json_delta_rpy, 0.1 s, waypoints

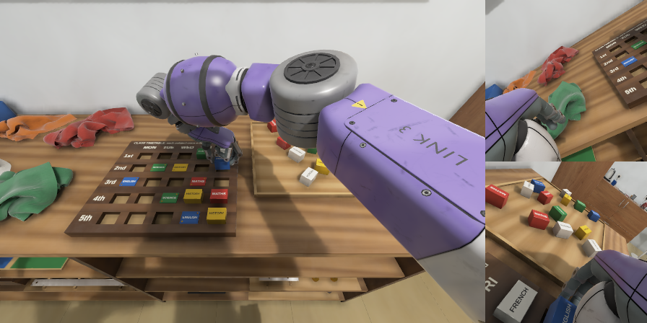R 561 -23 862, -1 -2 -100, -18 -98 2, 37, tips 15 19 124, 23 71 125, 6 72 125, -10 43 56. L 300 474 993, 0 0 -100, -100 0 0, 96, tips 15 12 123, 21 -106 124, 4 -106 125, -13 -107 122. Base. Head -10 44. Camera 194 -15 1209, 70 -13 -70, -18 -98 0

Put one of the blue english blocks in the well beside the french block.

{"right": {"position": {"x": 0.8, "y": 0.9, "z": -2.0}, "rotation": {"roll": 0.1, "pitch": 0.5, "yaw": 0.0}, "grip": 0.24, "thumb": {"thumb_x": 0.6, "thumb_y": 15.0, "thumb_z": -3.0}, "index": {"index_x": -0.4, "index_y": -8.7, "index_z": -1.1}, "middle": {"middle_x": -0.6, "middle_y": -6.8, "middle_z": -2.0}, "ring": {"ring_x": 0.0, "ring_y": -0.7, "ring_z": 0.0}}, "left": {"position": {"x": 0.8, "y": 0.2, "z": -0.2}, "rotation": {"roll": 0.0, "pitch": -0.1, "yaw": 0.0}, "index": {"index_x": 0.0, "index_y": 0.1, "index_z": 0.0}}, "base": {"forward": -0.1, "left": -0.1, "turn_left": 0.0}, "head": {"pan": 0.2, "tilt": 0.0}}
